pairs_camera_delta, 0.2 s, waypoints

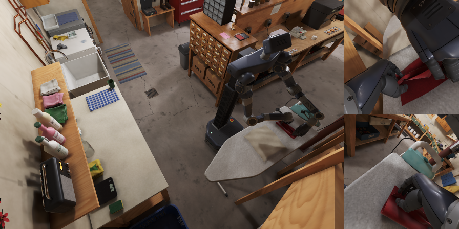R 1049 69 1620, 5 55 83, 83 -48 27, 15, tips 15 32 124, 21 61 125, 4 62 125, -12 62 122, -28 64 110. L 1108 173 1547, 2 57 82, 83 -46 30, 11, tips 15 -30 124, 15 -68 124, 7 -43 74, -10 -40 66, -22 -39 59. Base. Camera 1467, -4 -56 -83

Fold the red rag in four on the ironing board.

R: position x=+2 y=-1 z=+0 rotation rx=-0.3 ry=-0.1 rz=+0.7 grip=+3 thumb thumb_x=+0 thumb_y=-2 thumb_z=+0 index index_x=+0 index_y=+2 index_z=+0 middle middle_x=+0 middle_y=+0 middle_z=+0 ring ring_x=+0 ring_y=+2 ring_z=+0 little little_x=+0 little_y=+2 little_z=+0 | L: position x=+2 y=-1 z=+1 grip=+6 thumb thumb_x=+0 thumb_y=+6 thumb_z=+0 index index_x=+0 index_y=-1 index_z=+1 middle middle_x=-1 middle_y=+0 middle_z=-1 ring ring_x=+0 ring_y=+0 ring_z=+0 little little_x=+1 little_y=+0 little_z=+0 | base forward=+0 left=+0 turn_left=+0.0
